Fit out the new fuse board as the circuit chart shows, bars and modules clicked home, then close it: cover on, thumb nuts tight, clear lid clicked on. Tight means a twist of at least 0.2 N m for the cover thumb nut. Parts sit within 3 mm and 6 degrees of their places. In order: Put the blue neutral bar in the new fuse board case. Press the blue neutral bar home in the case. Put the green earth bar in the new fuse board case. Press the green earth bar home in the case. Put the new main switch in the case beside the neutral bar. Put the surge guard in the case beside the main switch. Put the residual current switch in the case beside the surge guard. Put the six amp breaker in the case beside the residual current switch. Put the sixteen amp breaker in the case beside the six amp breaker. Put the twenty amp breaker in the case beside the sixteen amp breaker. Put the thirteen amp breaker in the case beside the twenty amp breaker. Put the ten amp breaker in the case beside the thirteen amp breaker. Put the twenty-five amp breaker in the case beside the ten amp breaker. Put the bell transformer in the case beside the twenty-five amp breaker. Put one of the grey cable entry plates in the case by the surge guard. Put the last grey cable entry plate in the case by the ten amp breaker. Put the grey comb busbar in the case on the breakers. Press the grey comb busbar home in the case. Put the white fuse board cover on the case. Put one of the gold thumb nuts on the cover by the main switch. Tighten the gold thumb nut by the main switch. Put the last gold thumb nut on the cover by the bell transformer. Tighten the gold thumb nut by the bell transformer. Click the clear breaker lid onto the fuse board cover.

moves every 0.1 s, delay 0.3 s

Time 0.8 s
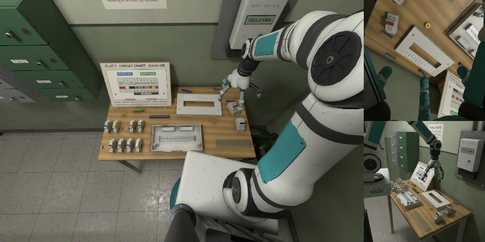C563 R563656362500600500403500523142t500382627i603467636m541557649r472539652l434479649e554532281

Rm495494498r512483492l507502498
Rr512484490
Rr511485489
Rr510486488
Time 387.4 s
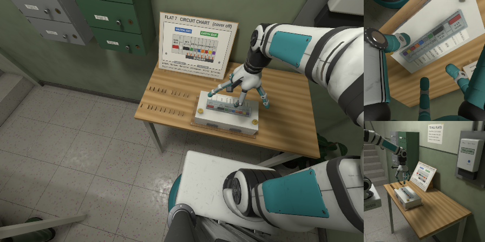C563 R557631342500600500524500597078t500453647i610464630m528538647r473538647l388464629e551527250

hold
hold
hold
hold
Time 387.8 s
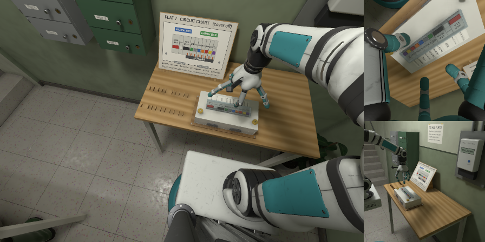C563 R557631342500600500524500597078t500453647i610464630m528538647r473538647l388464629e551527250

hold
R501499499
done
